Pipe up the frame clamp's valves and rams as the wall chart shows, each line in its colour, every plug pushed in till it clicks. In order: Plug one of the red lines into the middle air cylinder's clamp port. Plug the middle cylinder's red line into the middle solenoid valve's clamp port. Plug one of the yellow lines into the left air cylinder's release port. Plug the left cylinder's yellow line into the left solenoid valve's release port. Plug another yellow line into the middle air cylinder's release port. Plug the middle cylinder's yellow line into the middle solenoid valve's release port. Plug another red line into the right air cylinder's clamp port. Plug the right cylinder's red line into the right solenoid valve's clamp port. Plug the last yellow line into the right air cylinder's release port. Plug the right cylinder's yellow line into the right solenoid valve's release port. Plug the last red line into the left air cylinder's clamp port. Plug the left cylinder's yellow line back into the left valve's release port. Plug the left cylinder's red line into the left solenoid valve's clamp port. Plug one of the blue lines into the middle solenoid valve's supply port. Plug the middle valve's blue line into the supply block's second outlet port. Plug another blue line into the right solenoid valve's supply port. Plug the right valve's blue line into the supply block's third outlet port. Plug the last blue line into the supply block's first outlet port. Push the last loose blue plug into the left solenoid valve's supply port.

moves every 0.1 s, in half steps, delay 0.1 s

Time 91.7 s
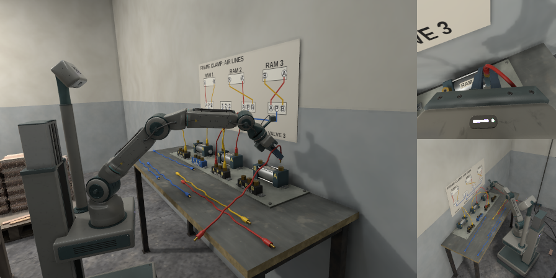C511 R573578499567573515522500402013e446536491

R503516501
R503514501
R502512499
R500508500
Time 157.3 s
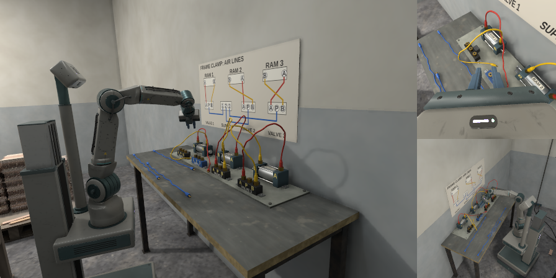C511 R472554590502571570600498499023e396508500

R538530538480484468500
R542532537475482464500
R542534537472480463500
R542534537471478464500
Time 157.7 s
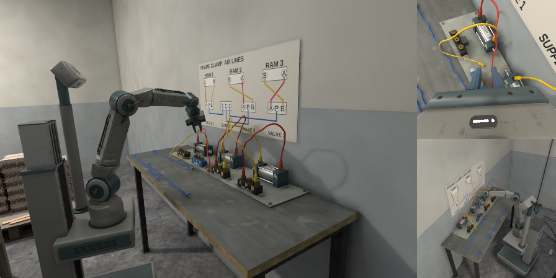C511 R481561598512580559596476514023e408511502

R539536537470478467500
R535540537469478470500
R527544535468478471500
R518548533466478472500
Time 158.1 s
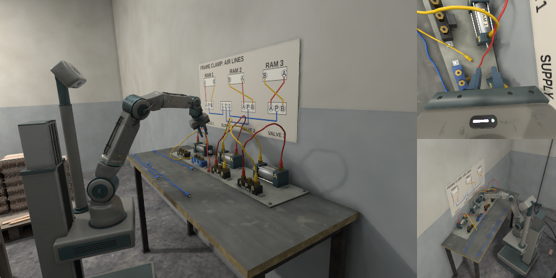C511 R488569607523587543584460537023e418517511

R506552529464476473500
R493554523465474475500
R482554516465476477500
R472552508461476479500
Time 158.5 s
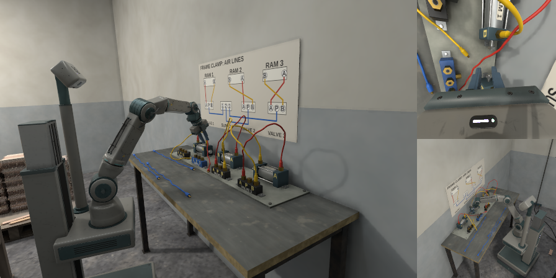C511 R489581612534591525567458562023e422521522

R464550503461476482500
R460544497463478486500
R459538495466480488500
R460534497476486492500
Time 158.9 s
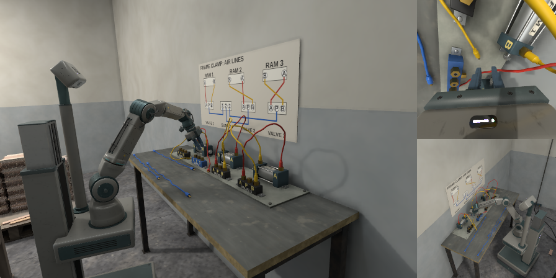C511 R481591613543590506549471582023e419522530

R465530496485492495500
R479518497
hold
hold
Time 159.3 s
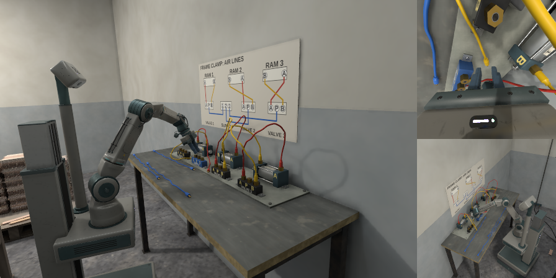C511 R475597612546589500544478587023e417522533

R500500500
R500504500
R509518499500498500500
R517532501500496500500
R521540499499496498500
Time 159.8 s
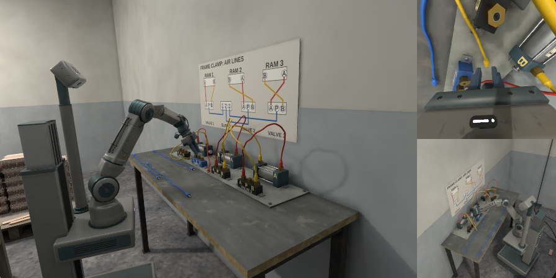C511 R476599612545589500543478588023e417522533

R519538500499496498500
R514528500
R512520500
R507512500
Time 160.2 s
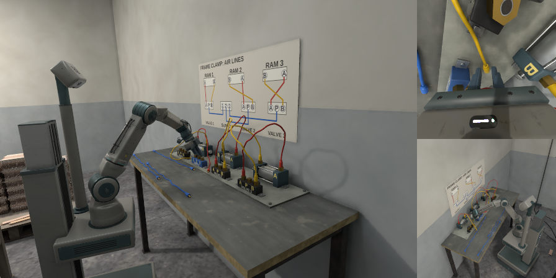C511 R480606612546589501541478589023e420525535

R504508500
hold
hold
R502504499500500500477
hold
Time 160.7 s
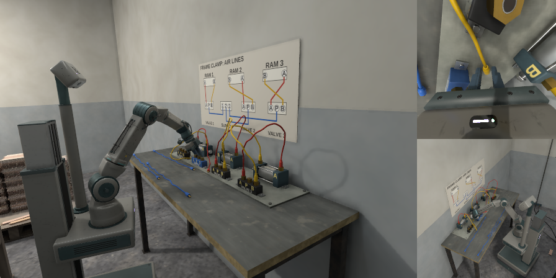C511 R481607612546589501541478589023e421526535

hold
hold
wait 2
R498476497
R495450496503504501500
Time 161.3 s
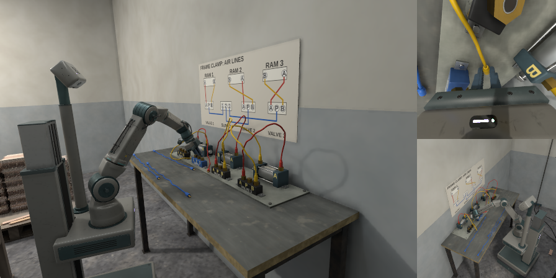C511 R481607612546589501541478589014e421525535

R492444495515516498500
R493460497524528497500
R494470499530534495500
R494474501532538494500
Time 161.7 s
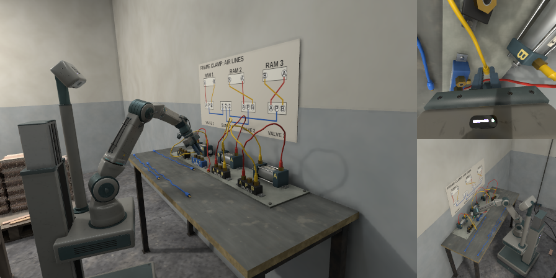C511 R480598612548588504550469581014e417522532

R493476500531538497500
R493478500532536499500
R492478498534536498500
R492478498534536498500
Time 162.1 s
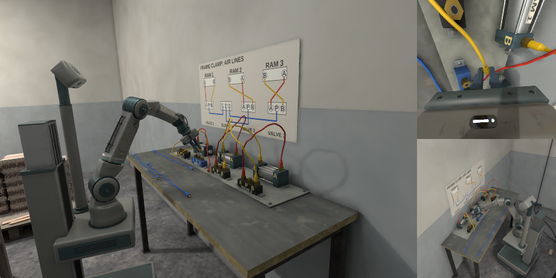C511 R478593612552585511568451554014e411518529

R491478496535534499500
R491478496536534501500
R487478499536534501500
R487480499534534502500
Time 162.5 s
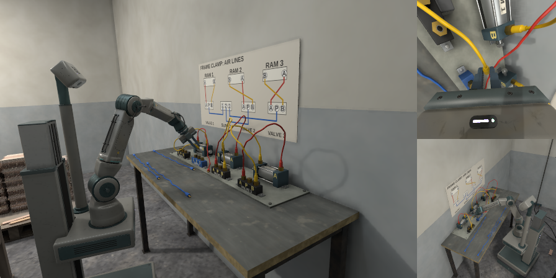C511 R476588611556581519578441520014e405514525

R486482497535534504500
R483484496538534504500
R483484496538532504500
R482486497536532505500
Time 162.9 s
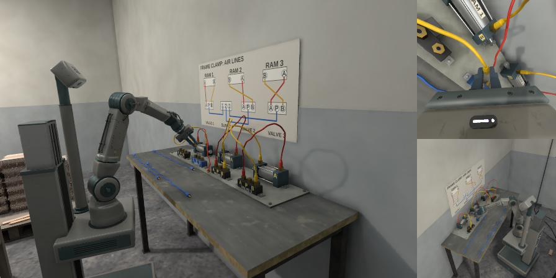C511 R473584611560576525580443484014e399512522

R481488500536532505500
R479490504538530507500
R479492508539530509500
R481494512540530508500
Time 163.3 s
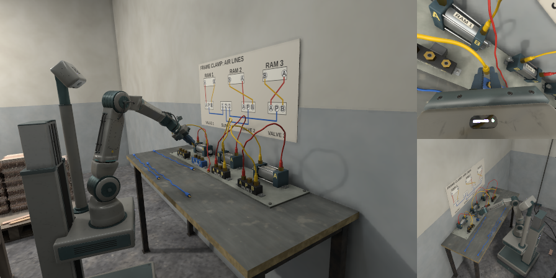C511 R469581611563571531575455451014e393510519

R482496513540530508500
R483498515539528509500
R483500518540528511500
R482502523540526511500
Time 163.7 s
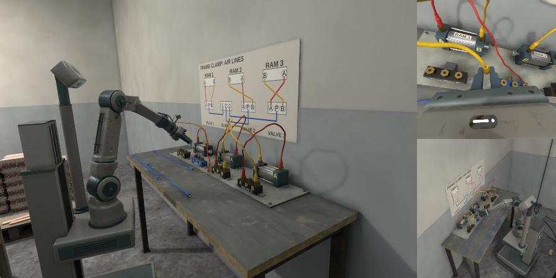C511 R465581614566566537563478426014e390509518

R475508539531520509500
R467516553519512507500
R467518556509506504500
R474514545
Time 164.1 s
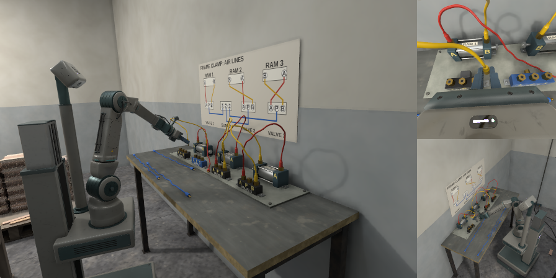C511 R459582622567562541552500415014e391510522

R487510525
R495504508
hold
hold
